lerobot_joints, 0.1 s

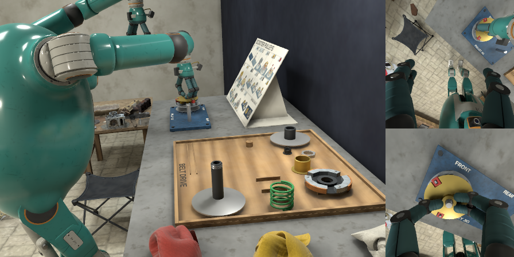R joints 97 22 -71 54 -95 89 -33, 579 -10 67, 1 0 -100, -10 -99 0, 17, tips 0 -20 130, 12 15 131, -12 14 130. L joints 107 55 -60 87 -77 109 -30, 488 148 284, 0 0 -100, 0 -100 0, 126, tips 0 75 145, 12 -74 147, -12 -74 147. Torso joints 468. Base. Camera -317 -1100 441, 60 72 -34, 75 -66 -7
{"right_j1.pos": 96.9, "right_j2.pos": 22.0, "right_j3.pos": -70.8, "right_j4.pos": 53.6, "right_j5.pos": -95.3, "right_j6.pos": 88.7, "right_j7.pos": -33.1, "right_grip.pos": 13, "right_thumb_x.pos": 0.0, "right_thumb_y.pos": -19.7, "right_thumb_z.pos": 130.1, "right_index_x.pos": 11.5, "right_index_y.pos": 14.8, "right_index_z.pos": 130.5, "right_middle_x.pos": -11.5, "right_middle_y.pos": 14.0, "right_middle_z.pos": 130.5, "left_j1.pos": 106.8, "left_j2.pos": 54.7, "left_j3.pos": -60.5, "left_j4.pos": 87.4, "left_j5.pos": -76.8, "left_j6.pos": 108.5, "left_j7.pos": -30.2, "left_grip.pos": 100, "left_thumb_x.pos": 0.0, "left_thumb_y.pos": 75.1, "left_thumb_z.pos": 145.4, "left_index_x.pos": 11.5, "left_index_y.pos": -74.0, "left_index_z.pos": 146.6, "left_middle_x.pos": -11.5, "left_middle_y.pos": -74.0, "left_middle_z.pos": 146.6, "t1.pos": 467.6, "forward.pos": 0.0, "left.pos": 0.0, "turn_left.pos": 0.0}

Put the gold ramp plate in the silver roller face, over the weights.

{"right_j1.pos": 97.9, "right_j2.pos": 22.6, "right_j3.pos": -70.4, "right_j4.pos": 54.0, "right_j5.pos": -94.6, "right_j6.pos": 89.8, "right_j7.pos": -32.8, "right_grip.pos": 17, "right_thumb_x.pos": 0.0, "right_thumb_y.pos": -22.3, "right_thumb_z.pos": 130.1, "right_index_x.pos": 11.5, "right_index_y.pos": 17.2, "right_index_z.pos": 130.5, "right_middle_x.pos": -11.5, "right_middle_y.pos": 16.4, "right_middle_z.pos": 130.5, "left_j1.pos": 106.8, "left_j2.pos": 54.8, "left_j3.pos": -60.4, "left_j4.pos": 87.5, "left_j5.pos": -76.8, "left_j6.pos": 108.5, "left_j7.pos": -30.1, "left_grip.pos": 100, "left_thumb_x.pos": 0.0, "left_thumb_y.pos": 75.1, "left_thumb_z.pos": 145.4, "left_index_x.pos": 11.5, "left_index_y.pos": -74.0, "left_index_z.pos": 146.6, "left_middle_x.pos": -11.5, "left_middle_y.pos": -74.0, "left_middle_z.pos": 146.6, "t1.pos": 467.5, "forward.pos": -0.1, "left.pos": -0.2, "turn_left.pos": 0.0}
